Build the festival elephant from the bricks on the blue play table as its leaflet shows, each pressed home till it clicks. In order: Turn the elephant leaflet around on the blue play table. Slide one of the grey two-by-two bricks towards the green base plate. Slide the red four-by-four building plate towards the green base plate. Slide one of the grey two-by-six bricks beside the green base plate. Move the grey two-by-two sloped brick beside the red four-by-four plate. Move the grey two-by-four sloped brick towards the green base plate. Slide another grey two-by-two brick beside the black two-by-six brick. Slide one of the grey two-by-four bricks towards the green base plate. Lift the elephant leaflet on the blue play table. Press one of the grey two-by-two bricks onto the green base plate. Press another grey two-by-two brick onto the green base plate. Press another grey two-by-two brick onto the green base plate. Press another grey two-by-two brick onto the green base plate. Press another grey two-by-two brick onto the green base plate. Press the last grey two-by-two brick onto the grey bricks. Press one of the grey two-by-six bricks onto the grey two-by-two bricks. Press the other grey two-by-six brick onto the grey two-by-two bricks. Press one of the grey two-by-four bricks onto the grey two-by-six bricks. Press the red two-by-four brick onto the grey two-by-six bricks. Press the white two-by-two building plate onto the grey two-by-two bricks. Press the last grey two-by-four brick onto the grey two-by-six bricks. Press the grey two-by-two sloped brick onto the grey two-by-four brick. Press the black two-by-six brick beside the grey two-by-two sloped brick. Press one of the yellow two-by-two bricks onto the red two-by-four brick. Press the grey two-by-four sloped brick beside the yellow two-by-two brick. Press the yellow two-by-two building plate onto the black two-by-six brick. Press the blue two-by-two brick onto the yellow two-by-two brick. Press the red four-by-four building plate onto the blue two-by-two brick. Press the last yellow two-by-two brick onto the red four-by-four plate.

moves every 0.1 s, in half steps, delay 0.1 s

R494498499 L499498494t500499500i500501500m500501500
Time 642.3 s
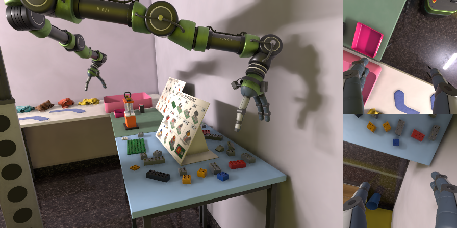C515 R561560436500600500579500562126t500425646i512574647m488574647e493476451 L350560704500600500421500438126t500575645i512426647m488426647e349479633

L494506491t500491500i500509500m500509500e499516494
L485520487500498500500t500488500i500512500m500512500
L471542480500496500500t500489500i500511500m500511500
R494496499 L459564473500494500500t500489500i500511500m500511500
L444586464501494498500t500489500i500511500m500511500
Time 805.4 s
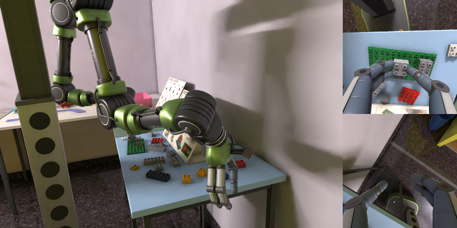C515 R529587379516598487444499417052t500465645i512534646m488534646e453544435 L440608549501600495482505598026t500522644i512480646m488480646e358543551

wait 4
L498504500500502500500
L498510500499502502500
L498518500
L500522502
L502522501
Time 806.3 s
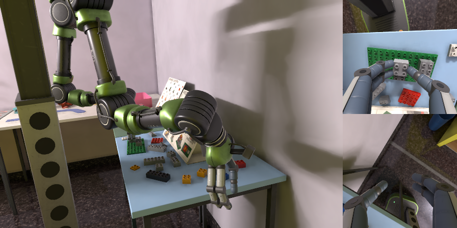C515 R529587379516598487444499417052t500465645i512534646m488534646e453544435 L440610549500600495483505598026t500523644i512480646m488480646e358543550

L502518501
L502514501
L500512502
L500510500
L498510500
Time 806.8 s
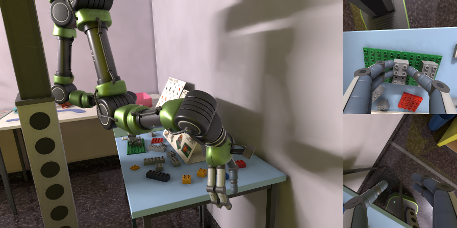C515 R529587379516598487444499417052t500465645i512534646m488534646e453544435 L440614549500600495483505598026t500523644i512480646m488480646e359543550

hold
hold
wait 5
L496508501500500498500
L496514501
L496520501
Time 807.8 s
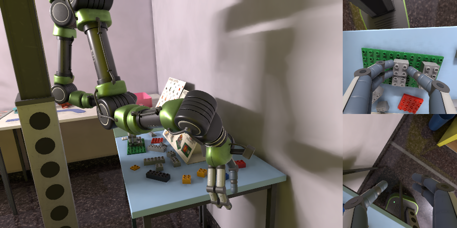C515 R529587379516598487444499417052t500465645i512534646m488534646e453544435 L440615549501600495483505598026t500523644i512480646m488480646e359543550

L496522501498500499500
L496522501
hold
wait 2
L496504501500500502500t500488496i500510497m500510497
L498494500t500500501i500501500m500501500
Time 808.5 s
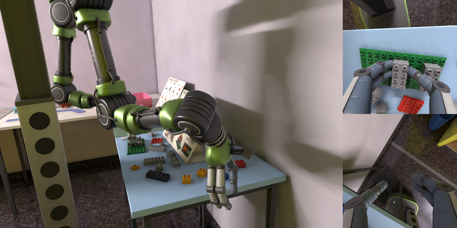C515 R529587378516598487444499417052t500465645i512534646m488534646e453544435 L440616549502600494483506598025t500522643i512480646m488480646e359543550

L498492500t500501500i500499500m500499500
Lt500502500i500498500m500498500
Lt500503500i500497500m500497500
Lt500503500i500497500m500497500
hold
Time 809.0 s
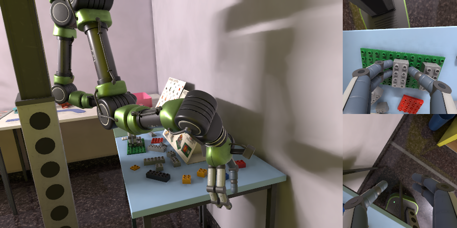C515 R529587379516598487444499417052t500465645i512534646m488534646e453544435 L440615549501600494483506598032t500526644i512477646m488477646e359543550

Li500496500m500496500
Lt500501501i500496500m500496500
Lt500502501
Lt500502501i500498500
Lt500505501i500495500m500495500
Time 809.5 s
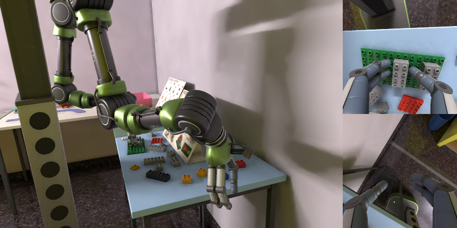C515 R529587379516598487444499417052t500465645i512534646m488534646e453544434 L440615549501600494483506598040t500529645i512472647m488472647e359543550

L498490500t500506501i500494500m500494500
L498478500
L498462500
L498452500m500499500
L498462500
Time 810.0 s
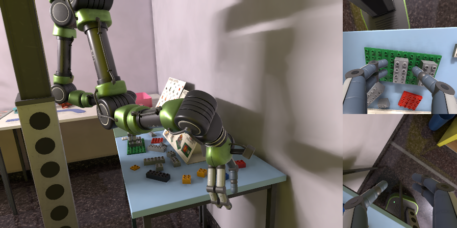C515 R529587379516598487444499417052t500465645i512534646m488534646e453544435 L440611549501600494483506598052t500535646i512466647m488466647e359543550

hold
hold
L499498502
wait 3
R498490500e500492500 L498492500e500492502
R498474500e500476500 L498476500e500476502
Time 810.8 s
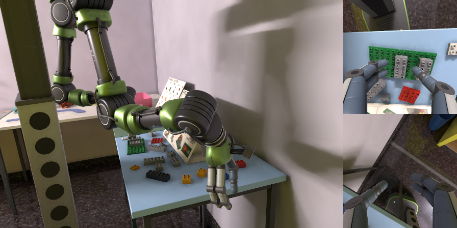C515 R529587379516598487444499417052t500465645i512534646m488534646e453544435 L440607549501600494483506598052t500535646i512466647m488466647e358543550

R498454500e500460500 L498456500e500460502
R498440500e500450500 L498442500e500450502
R496436501e500448500 L496438501e500448500
R498440500e500448500 L496442501e500448500
R498446500e500448500 L496448501e500448500
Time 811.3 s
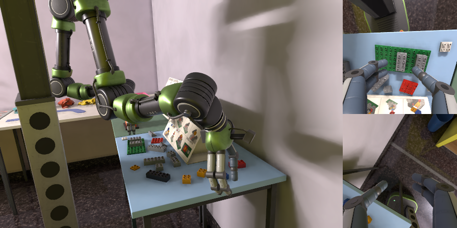C515 R529576379516598487444499417052t500465645i512534646m488534646e453534434 L440596549501600494483506598052t500535646i512466647m488466647e358533550

R498448500e500448500 L498448500e500448500
R498448500e500448500 L498450500e500448500
R498452500e498448500 L498454500e500448500
R499464502e499454502 L498466500e502454500
hold
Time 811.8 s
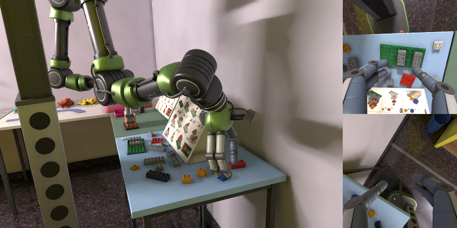C515 R529566378516598487444499417052t500465645i512534646m488534646e453525434 L440586549501600494483506598052t500535646i512466647m488466647e358524550

hold
R496498501
hold
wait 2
L503498493502512500500
L508498482502526500500
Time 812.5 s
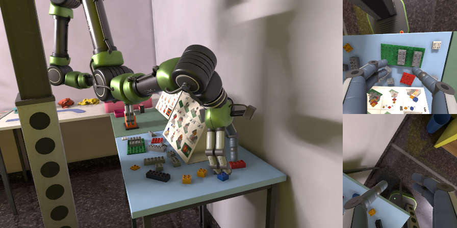C515 R529565379516598487444499417052t500465645i512534646m488534646e453522435 L440585549501600494483506598052t500535646i512466647m488466647e358521550

L521502460501546498500
L535506438501560498500
L554514407503574497500
L567522384503582497500
L576532367501584498500
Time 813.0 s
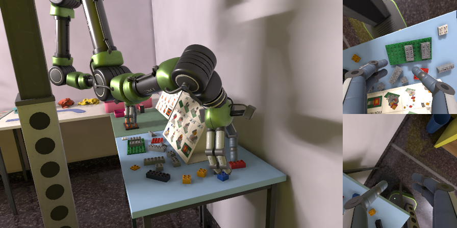C515 R529565379516598487444499417052t500465645i512534646m488534646e453522435 L446586540500600496516504599052t500535646i512466647m488466647e362522553

L579538362500582498500
L580544360500578498500
L580546360500578498500
L579552362500578498500
L576554369500580498500
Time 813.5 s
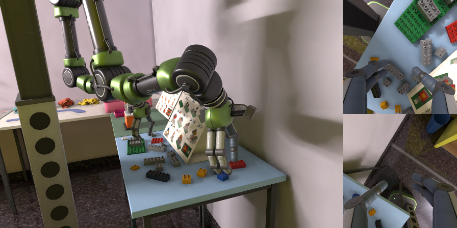C515 R529565379516598487444498417052t500465645i512534646m488534646e453522435 L465596507499600499574502567052t500535646i512466647m488466647e385524544

L566554386500576500500
L554550407500568500500
L540540433498554499500
L527530457498542499500
L513518478498526499500
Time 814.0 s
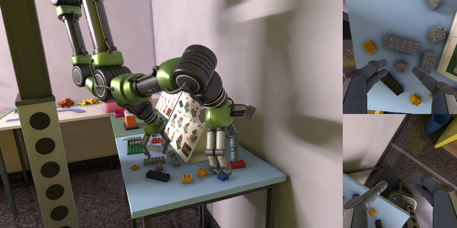C515 R529565378516598487444499417052t500465645i512534646m488534646e453522435 L478606486498600500597502523052t500535646i512466647m488466647e399522533

hold
hold
hold
hold
hold
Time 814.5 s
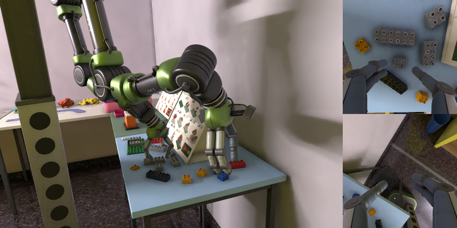C515 R529565379516598487444499417052t500465645i512534646m488534646e453522435 L479608484499600500599502515052t500535646i512466647m488466647e400521532

hold
L495522497t500495500i500505500m500505500
L495542495500498502500
L497550495t500494500i500505500m500505500
L499540496t500494500i500505500m500505500
L498524499t500494500i500505500m500505500
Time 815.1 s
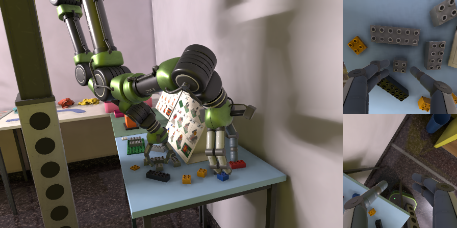C515 R529565379516598487444499417052t500465645i512534646m488534646e453522435 L479615483497600500599503516040t500528646i512471647m488472647e403520529

L498510500t500494500i500505500m500505500
Lt500494500i500505500m500505500
Lt500494500i500505500m500505500
Lt500499500i500505500m500505500
Lt500494498i500504499m500504499
